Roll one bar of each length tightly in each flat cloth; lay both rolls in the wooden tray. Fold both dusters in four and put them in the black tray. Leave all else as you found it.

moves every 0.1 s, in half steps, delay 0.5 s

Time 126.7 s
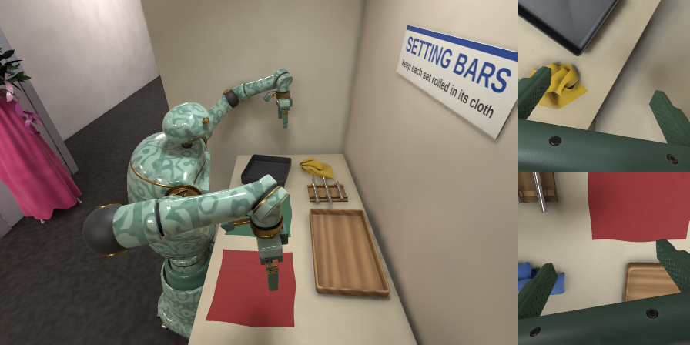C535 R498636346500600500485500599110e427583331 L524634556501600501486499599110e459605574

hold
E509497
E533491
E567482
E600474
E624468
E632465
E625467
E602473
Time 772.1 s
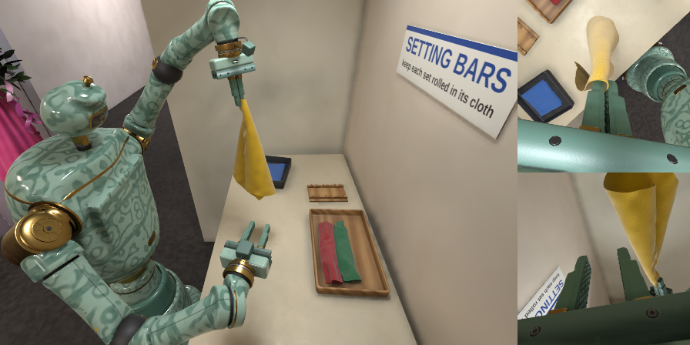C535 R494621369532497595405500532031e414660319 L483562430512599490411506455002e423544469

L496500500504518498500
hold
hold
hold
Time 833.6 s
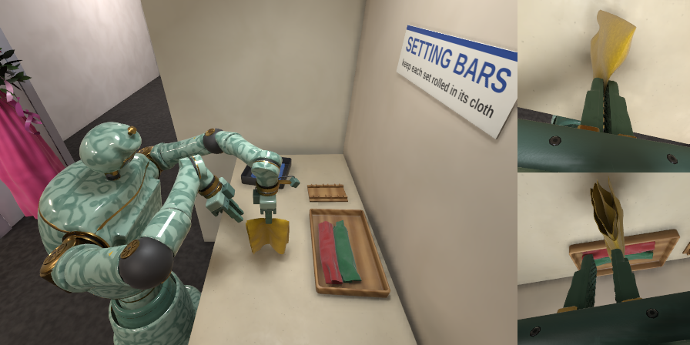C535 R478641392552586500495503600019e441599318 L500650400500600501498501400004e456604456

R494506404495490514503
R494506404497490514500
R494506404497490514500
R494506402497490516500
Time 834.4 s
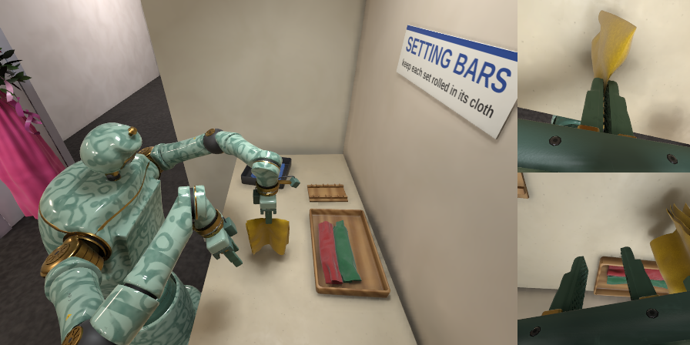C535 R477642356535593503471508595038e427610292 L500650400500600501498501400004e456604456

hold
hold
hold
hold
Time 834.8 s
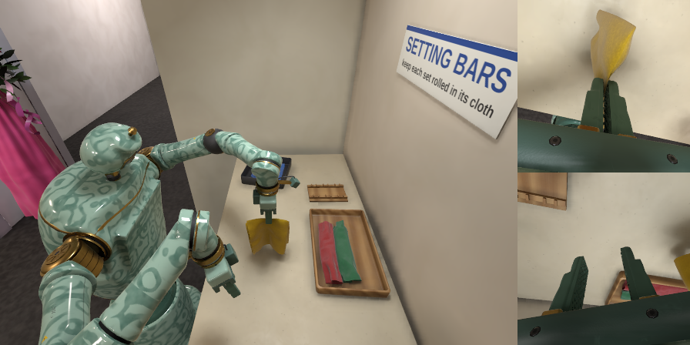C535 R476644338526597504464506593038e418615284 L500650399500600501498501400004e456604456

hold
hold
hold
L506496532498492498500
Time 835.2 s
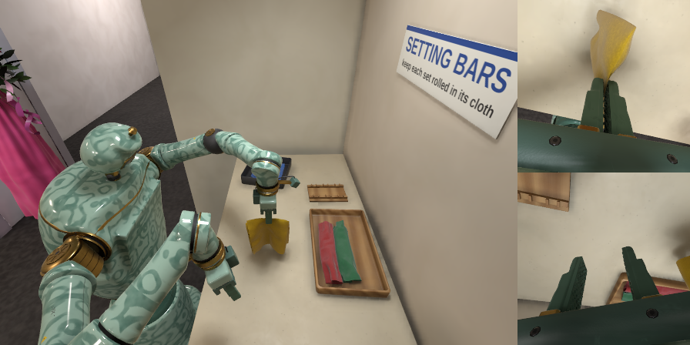C535 R476644338525597503464506593041e418615284 L500650400500600501498501400004e456604456

L516492563496486496500
L521488579496484494500
L519488579498482494500
L517490575498482496500
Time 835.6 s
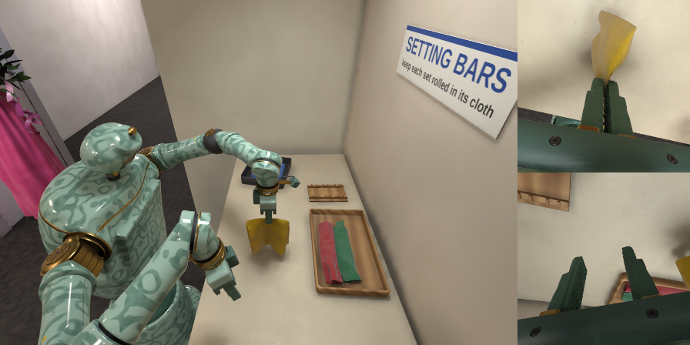C535 R476644338525597503464507593041e418615284 L500650400500600501498501400004e456604456

L519490577496482496500
L519490579496484496500
L519488577498484494500
L519488577498482494500
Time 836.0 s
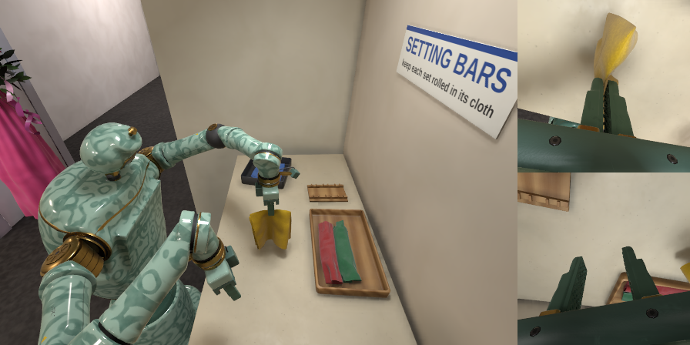C535 R477644338525597503464507593041e418615284 L503649412504600498508498400004e456603470

L519490577498482494500
L519490579498482496500
L519490577498484496500
L519490577498484494500
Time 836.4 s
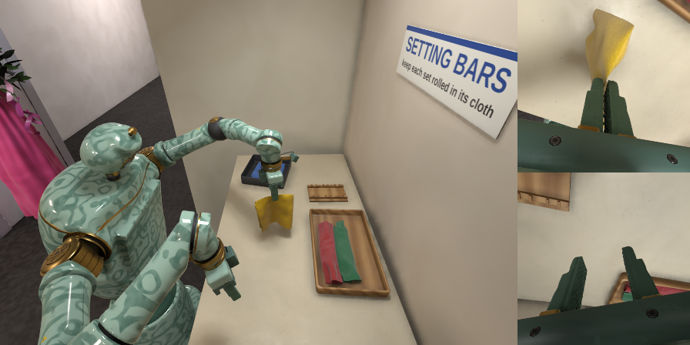C535 R476644338525597503464506593041e418615284 L507647426507600496518495402004e455603481

L519490577496482494500
L521490577496482494500
L521492577496480494500
L521496575494476494500
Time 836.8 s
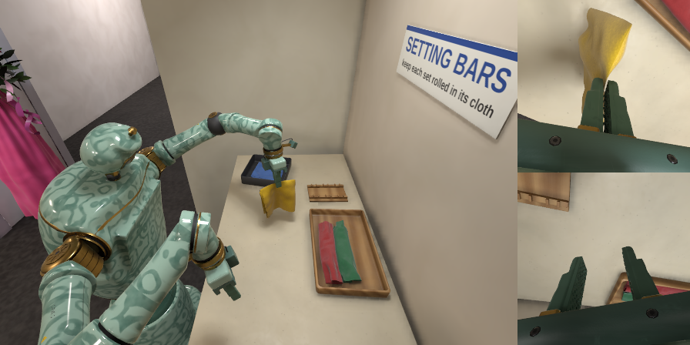C535 R476644338525597503464506593041e418615284 L511645442511599495530492405004e452603493

L521498575492472497500
L523500575492468497500
L525500575492468495500
L523500575490470495500
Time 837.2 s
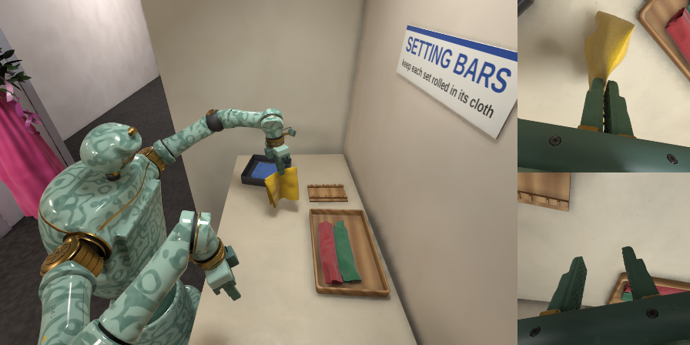C535 R476644338525597503464507593041e418615284 L515644459515599494541488410004e448604502

L523500577490470495500
L523502577492470495500
L523502575492468495500
L523500575490468495500
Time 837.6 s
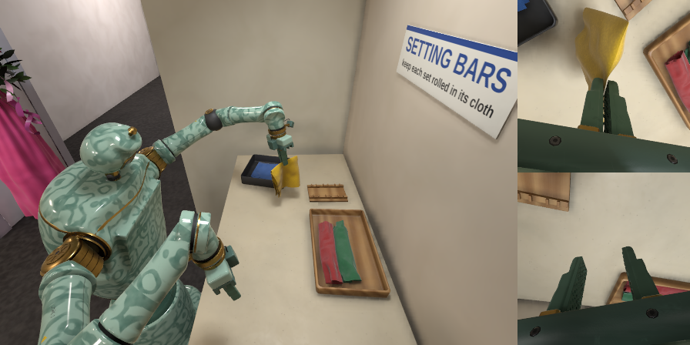C535 R476644338525597503464507593041e418615284 L520643475520598492558482420004e445606509

L525500577490468495500
L523500577492470495500
L523500575492470495500
L523500577492468495500
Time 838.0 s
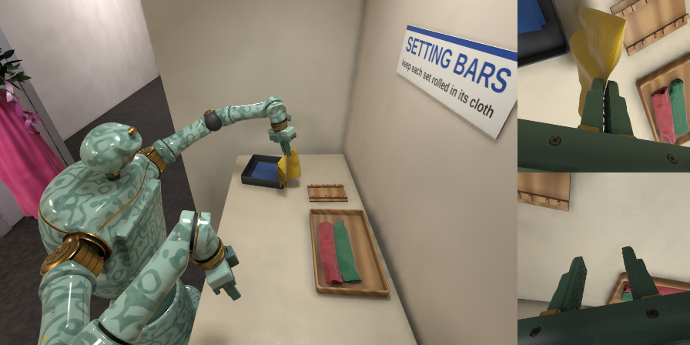C535 R476644338525597503464507593041e418615284 L526644493526596490574473439004e443610515

L523502573492470495500
L515500545494482496500
hold
hold
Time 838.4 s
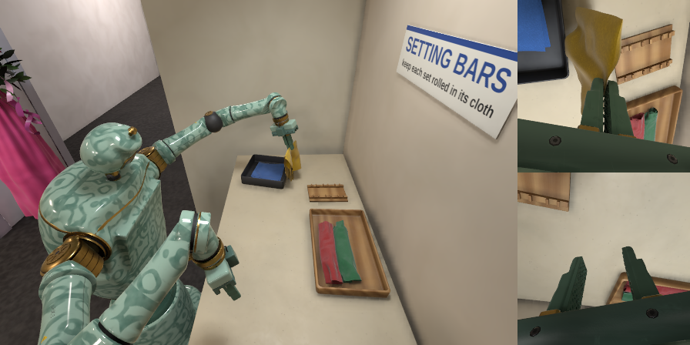C535 R476644338525597503464507593041e418615284 L530644507531594489584467456004e443611515

hold
hold
hold
E503500
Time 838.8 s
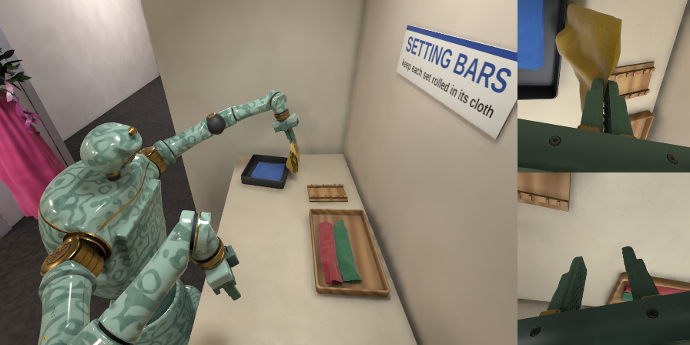C535 R476644338525597503464507593041e418615284 L534645521536593489589462475004e446612512

L498498500 E520495
E550487
E585477
L500498500500498500500 E612470
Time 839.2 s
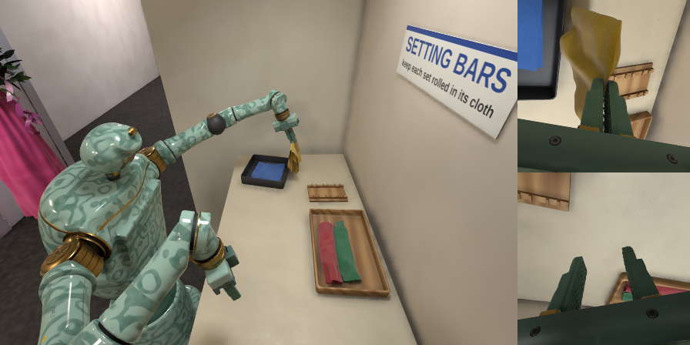C535 R476644338525597503464507593041e418615284 L534644521536593489589462475004e446612511

E624467
E617469
E591476
E556485
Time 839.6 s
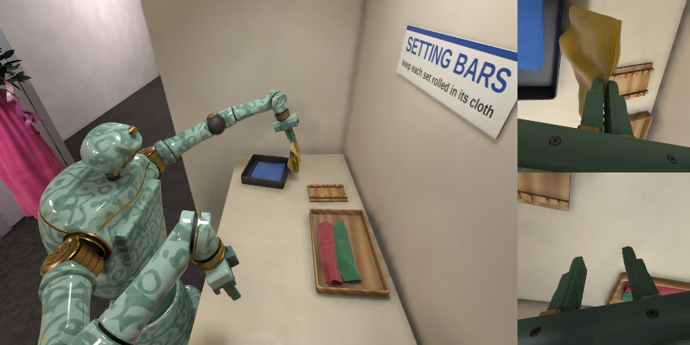C535 R476644338525597503464507593041e418615284 L534644521536593489589462475004e446612511

hold
hold
hold
hold
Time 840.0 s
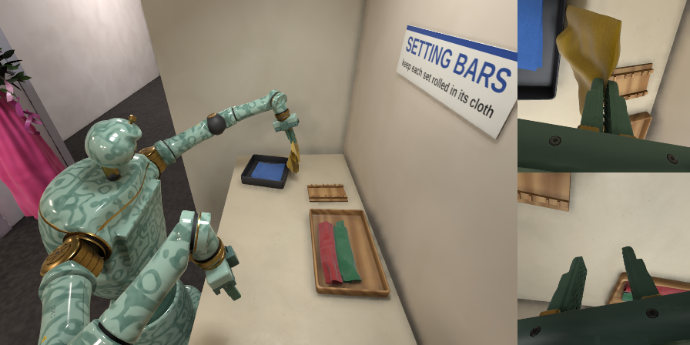C535 R476644338525597503464507593041e418615284 L534644521536593490589462476004e446612511

hold
hold
hold
hold
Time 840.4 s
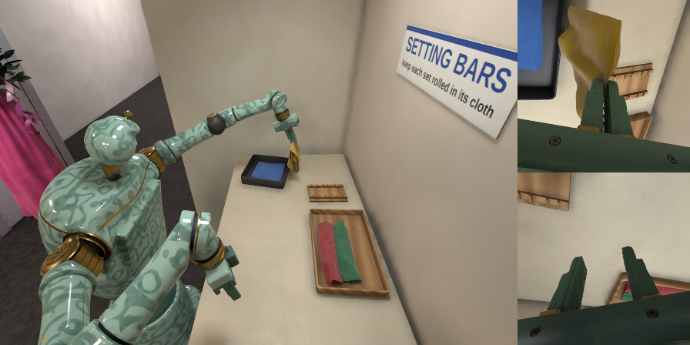C535 R476644338525597503464507593041e418615284 L534644521536593490589462476004e446612511

hold
hold
hold
L497498500
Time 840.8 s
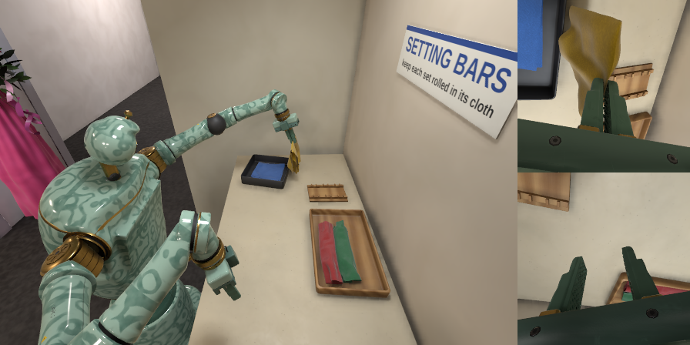C535 R476644338525597503464507593041e418615284 L534644521536593490589462476004e446612511

L494498501 B502500500
L489498501 B504500500
L487500500 B506500500
L483500502 B508500500
L480498502 B509500500
L477498502 B511500500
L473498501 B512500500
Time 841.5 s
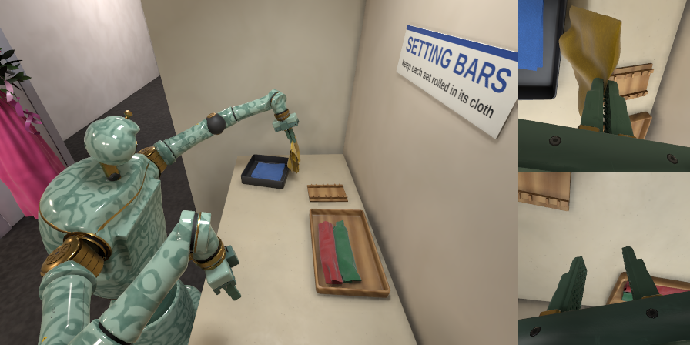C535 R477644338525597503464507593041e419615284 L534644521536593490589462476004e446612513

L473498501 B513500500
L470498502 B514500500
L467498502 B516500500
L465500502 B517500500
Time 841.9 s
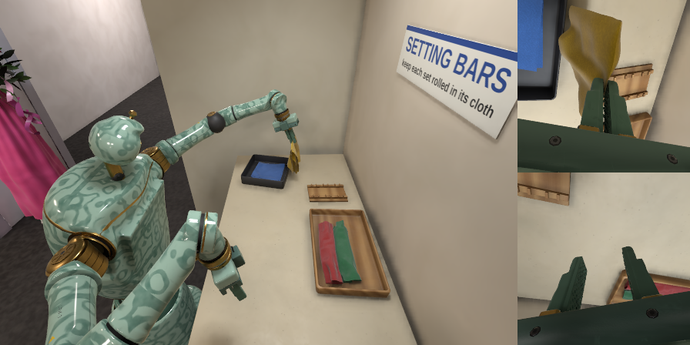C535 R481644338525597503464507593041e423615283 L534644521537593490589462476004e445613519

L465498502 B517500500
L467498502 B516500500
L465496502 B517500500
L465498502 B517500500
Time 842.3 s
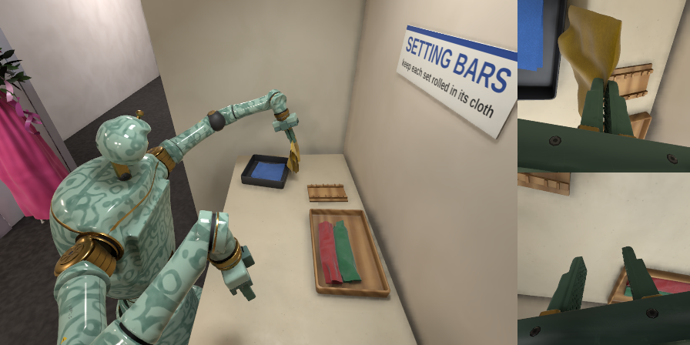C535 R487644337525597503464507593041e429615283 L534644521537592490589462476004e445614525

L469500503 B516500500
L467498502 B515500500
L469498500 B514500500
L473498501 B514500500
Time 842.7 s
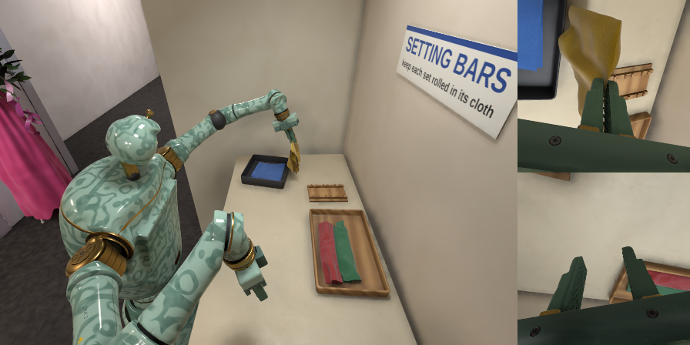C535 R494644337525597503464507593041e436615283 L534644521537592490589462476004e445615530

L476500501 B513500500
L479500501 B511500500
L479498501 B509500500
L483496502 B507500500
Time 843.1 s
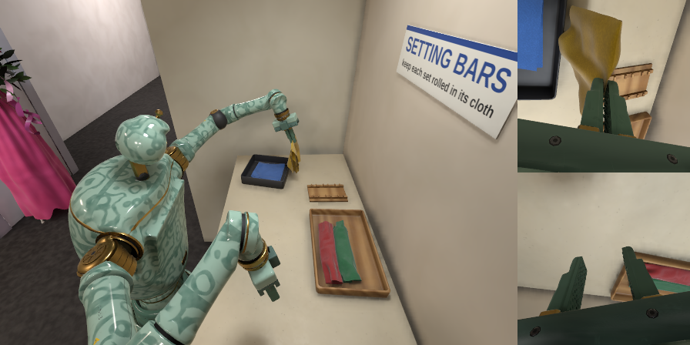C535 R500644337525597503464507593041e441615282 L534644521537592490589462476004e446616533

L486498501 B506500500
L492498501 B504500500
hold
hold
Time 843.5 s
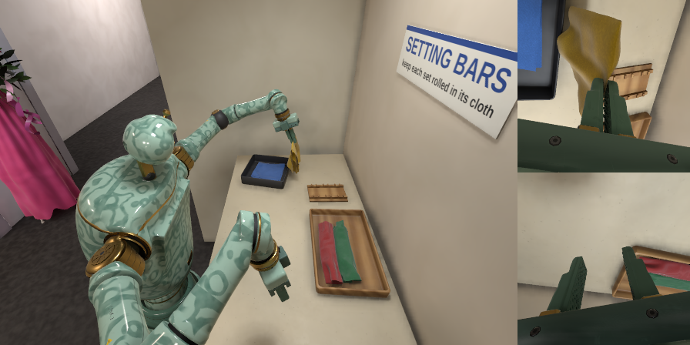C535 R505644336525597503464506593041e446615282 L535645521536593490589462476004e447617535

hold
hold
hold
hold
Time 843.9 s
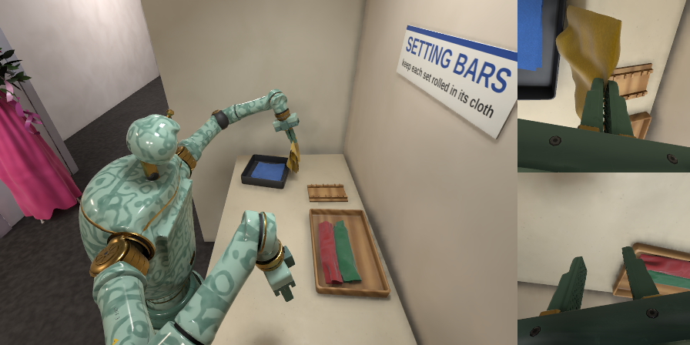C535 R507644336525597503464507593041e449615282 L535644521536593490589462476004e447618536

hold
hold
hold
hold
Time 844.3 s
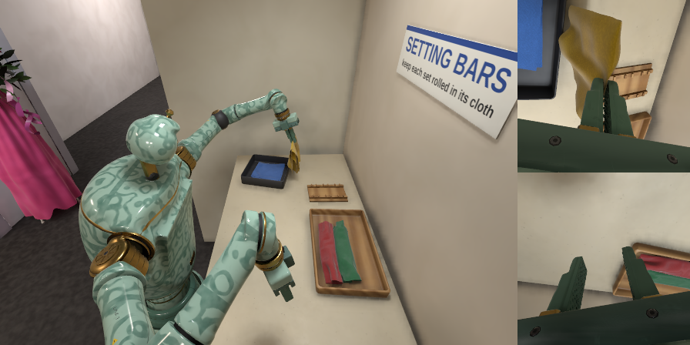C535 R507644336525597503464507593041e449615282 L535644521536593490589462476004e447618536

hold
hold
hold
hold
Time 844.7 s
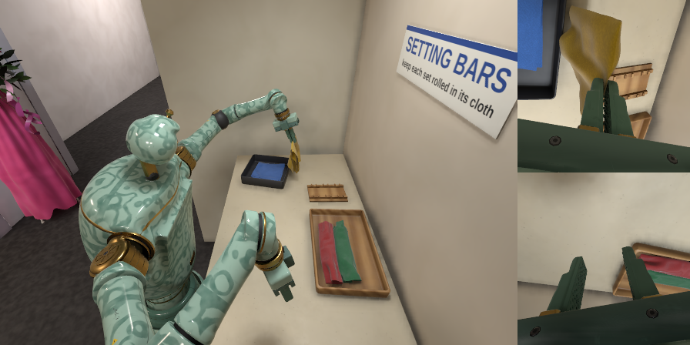C535 R507644336525597503464507593041e449615282 L534644521536593490589462476004e447618536

hold
L513502497504500514500
L525506492509500528500
L531512487512500533500
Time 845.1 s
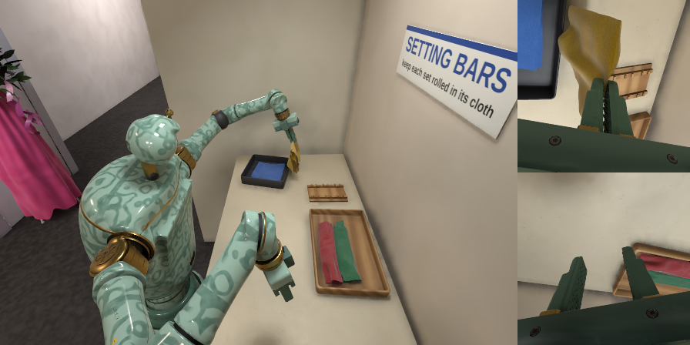C535 R507644336525597503464507593041e449615282 L534644521536593490589462476004e447618536

L529516490510500532500
L521522494507500523500
L514530496504500514500
L510538498504500508500
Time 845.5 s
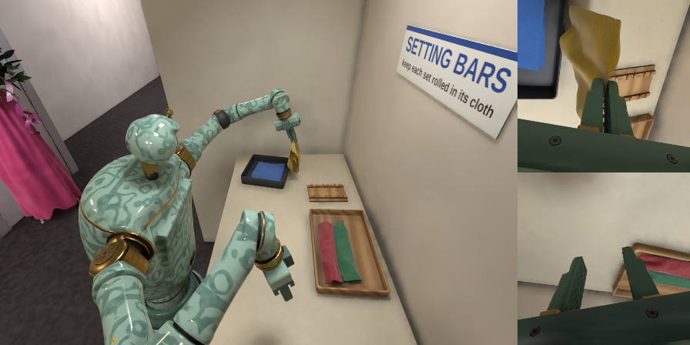C535 R507644336525597503464507593041e449615282 L537645520527596492592472475004e454615532

L507538498503500505500
L503524497502500504500
hold
hold
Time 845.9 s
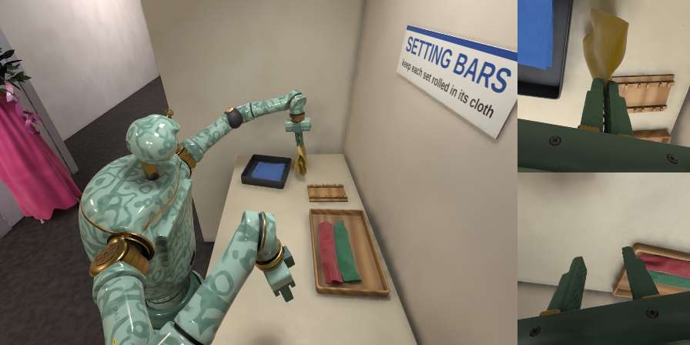C535 R507644336525597503464507593041e449615282 L542650519510599497596490473004e466611522

hold
L499498502
hold
hold
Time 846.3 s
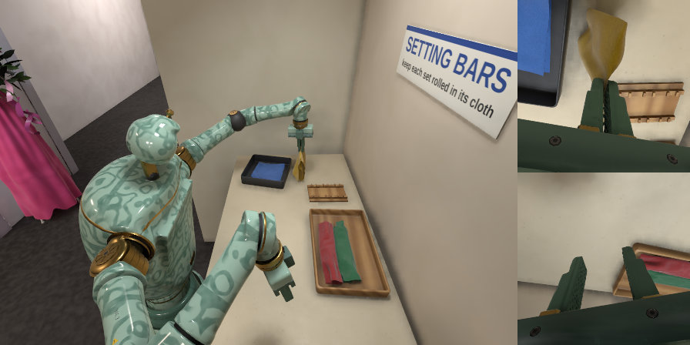C535 R507644336525597503464507593041e449615282 L543655518506600498596493473004e468613520

hold
hold
hold
hold
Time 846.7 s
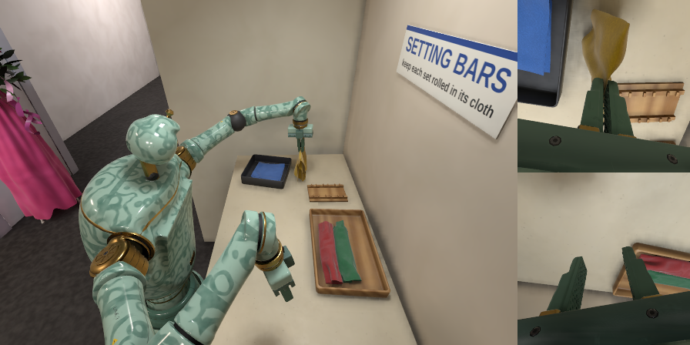C535 R507644336525597503464507593041e449615282 L543655518507600498596493473004e468613520

hold
hold
hold
hold
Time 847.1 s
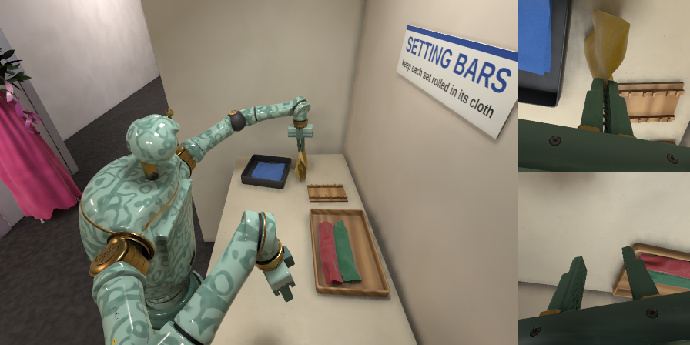C535 R507644336525597503464507593041e449615282 L543655518507600498596493473004e468613520

hold
hold
hold
L483502505500500497500
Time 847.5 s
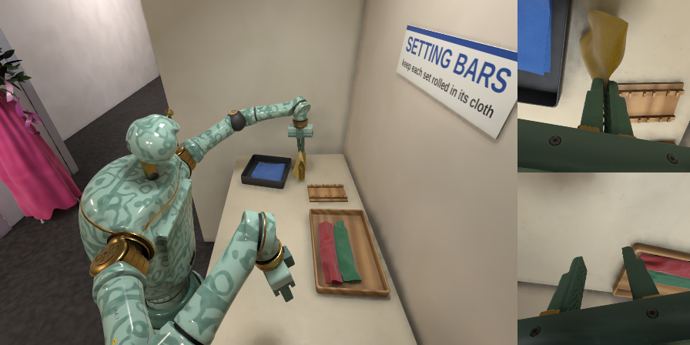C535 R507644336525597503464507593041e449615282 L543655518507600498596493473004e468613520

L470504509
L461504512498500496500
L461506510498500496500
L461508510498500496500
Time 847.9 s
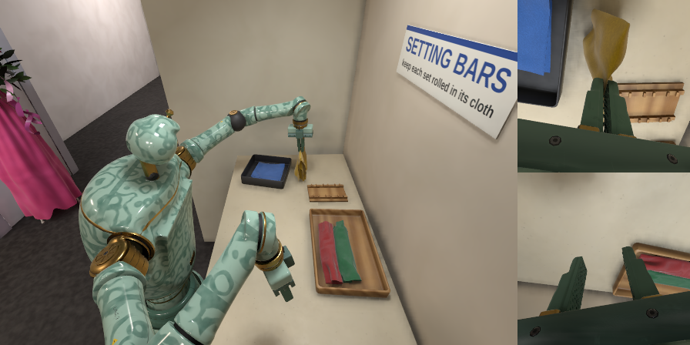C535 R507644336525597503464507593041e449615282 L543655518507600498596493473004e468613520

L461508510
L463508511498498496500
L464508509498500496500
L464512509498500493500
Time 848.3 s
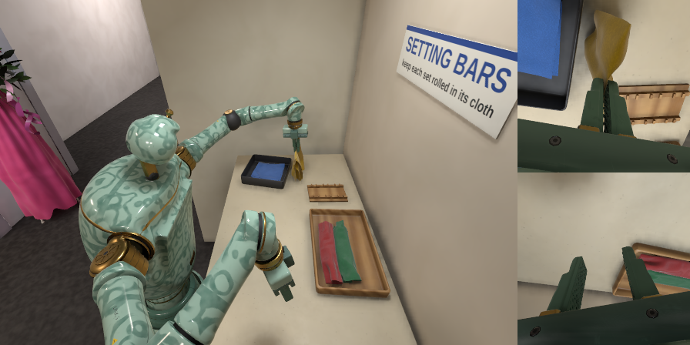C535 R507644336525597503464507593041e449615282 L537656520510600498596490473004e462615526

L466512511496500492500
L466514511496500492500
L467516509496500492500
L468518508498500490500
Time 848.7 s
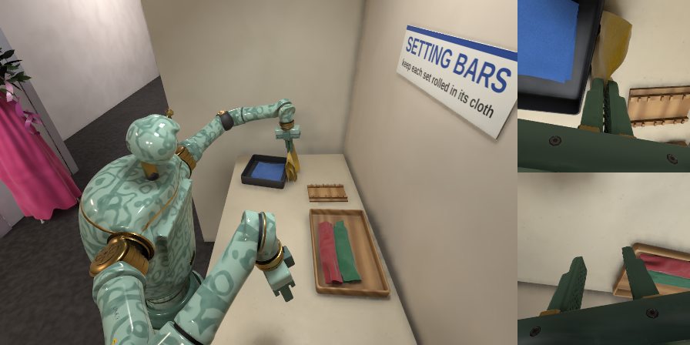C535 R507644336525597503464506593041e449615282 L529658522513599497596486474004e453618533

L470516509496500489500
L468518510496500489500
L467518509498498490500
L468520508496500492500
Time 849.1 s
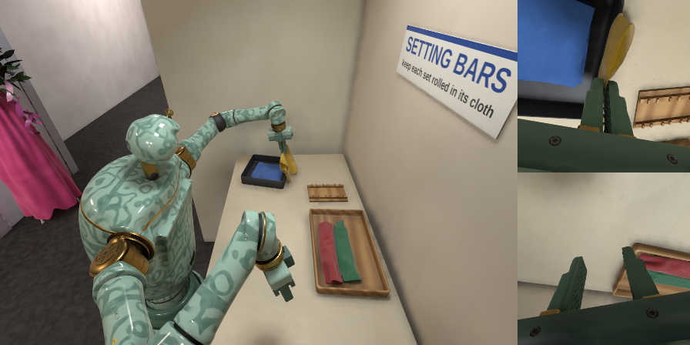C535 R507644336525597503464506593041e449615282 L522661524519598495594480474004e443622539

L470520509496500492500
L468520510496500492500
L468520510498500490500
L470522509498500490500
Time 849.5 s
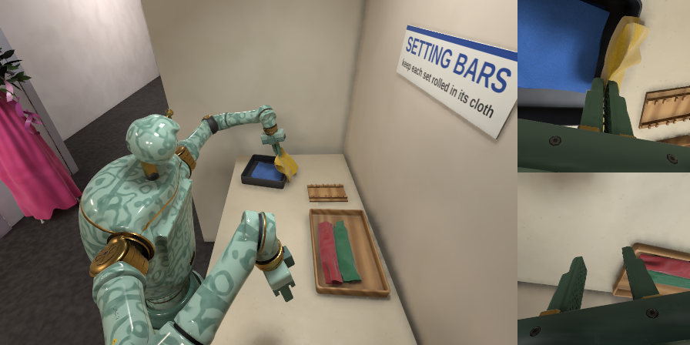C535 R507644336525597503464506593041e449615282 L516666526527596493593472474004e433626543

L471522507496500492500
L471522507496500492500
L470520509498500493500
L470522509498500493500e454522496
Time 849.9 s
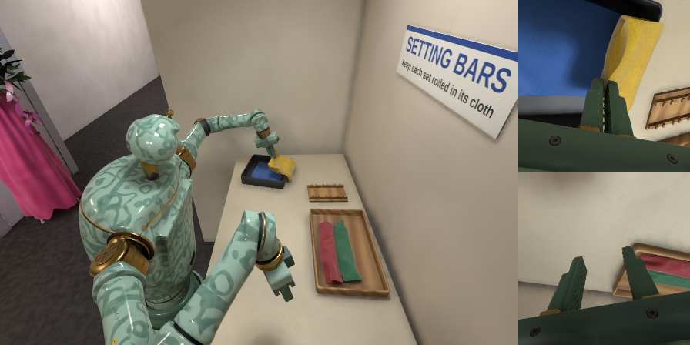C535 R507644336525597503464507593041e449615282 L509671528534594491590465475004e420631545

Re502504501 L471522507498500493500e455524495
L472524509498500493500
L472522509
L470526509500498497500
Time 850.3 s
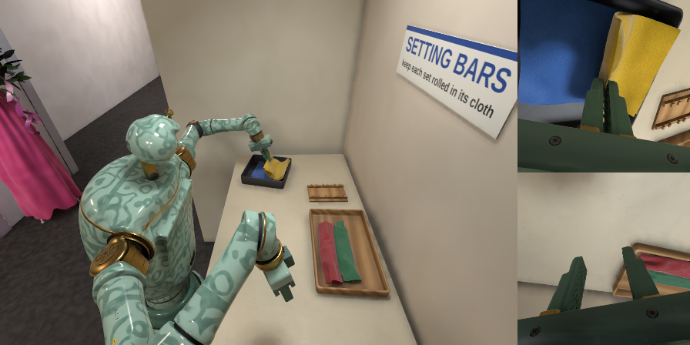C535 R507644336525597503464507593041e449615282 L504675529539592489588460475004e412633545

L471526507500498497500
L471526507498500496500
L472524509
L482514506
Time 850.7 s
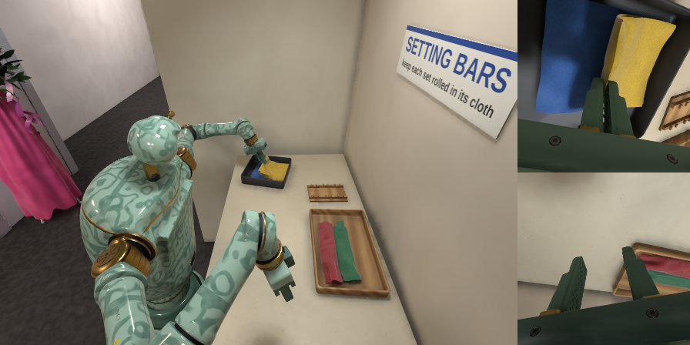C535 R507644336525597503464507593041e449615282 L498680531543590488586455476004e403638544

hold
hold
hold
L497500500500500500510
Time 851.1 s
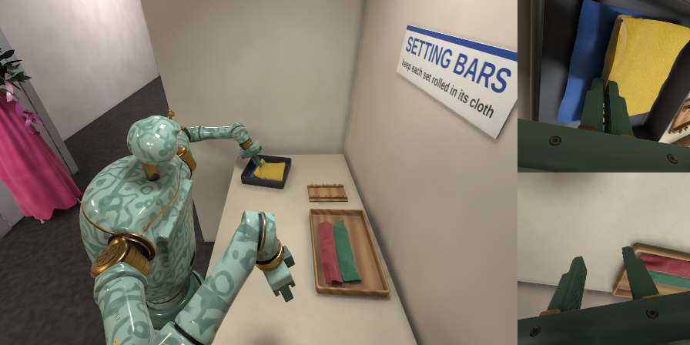C535 R507644336525597503464507593041e449615282 L492686533545588488585453477004e396640542

L497502500
L497502500
hold
hold
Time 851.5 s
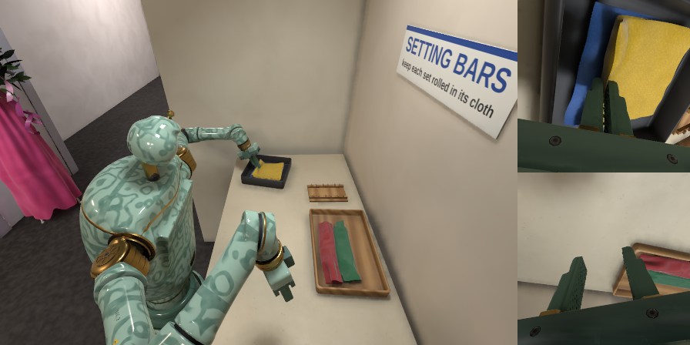C535 R507644336525597503464507593041e449615282 L490687533545588487585453476004e393640542

L497498500
L493494502e493508499
L489488504
L483484505
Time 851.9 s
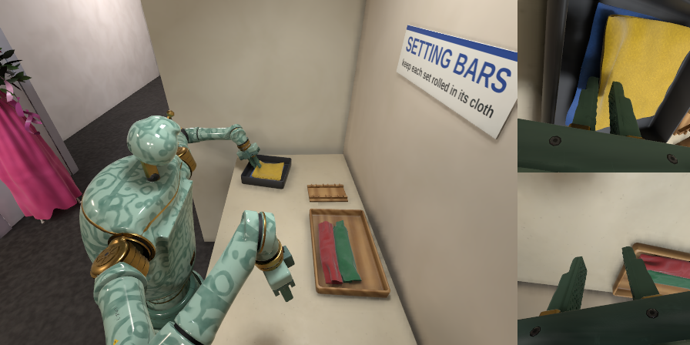C535 R507644336525597503464507593041e449615282 L490687533545588487585453476014e393640542

L481480505
L482474503
L481466505500500500504
L477456507
L476446504500500500506e485496496
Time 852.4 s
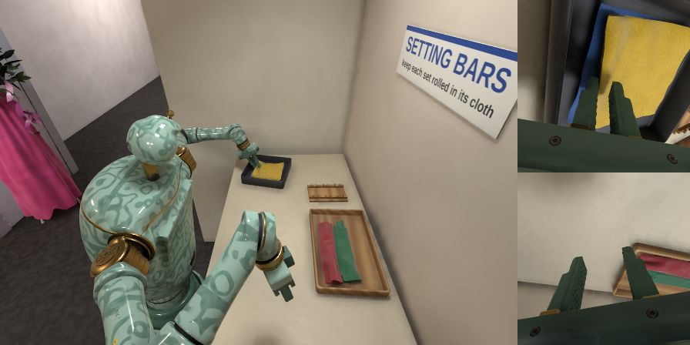C535 R507644336525597503464507593041e449615282 L488686534545588487585453476014e391641541

L479440488e490498497
L481440472500500500505e496496499
L485440462e499492502
L488436461500500500506e505490504
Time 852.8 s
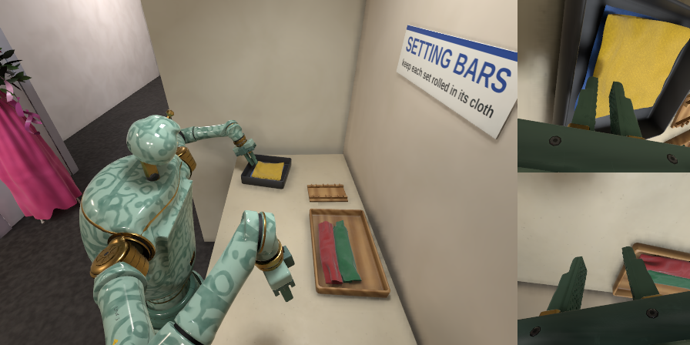C535 R507644336525597503464507593041e449615282 L484680535545588488585453477018e387640540

L486438460e513492506
L486438460499502502505
L486438463
L486442463
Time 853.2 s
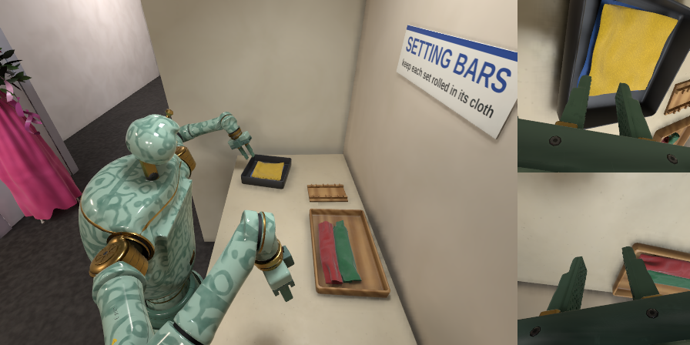C535 R507644336525597503464507593041e449615282 L480669532545588488585453477029e385640539

L492464475
hold
L500498500
hold
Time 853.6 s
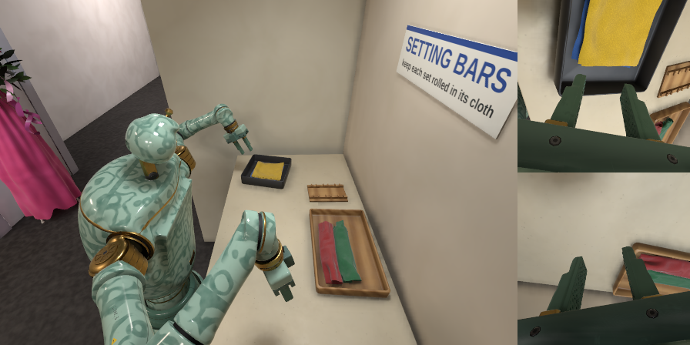C535 R507644336525597503464507593041e449614282 L477654523545588488585453476040e388637541

hold
hold
hold
hold
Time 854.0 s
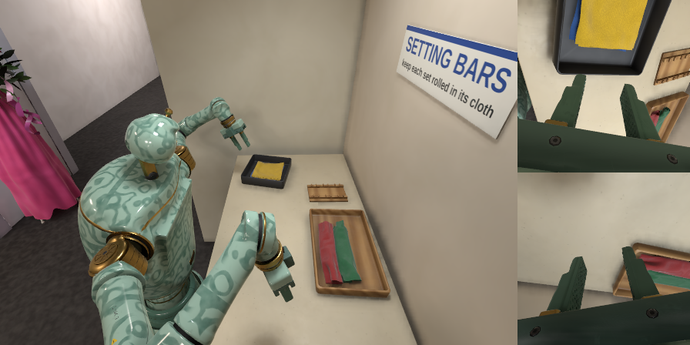C535 R507644336525597503464507593041e449614282 L475648519545589488585454476040e390636541

hold
hold
hold
hold
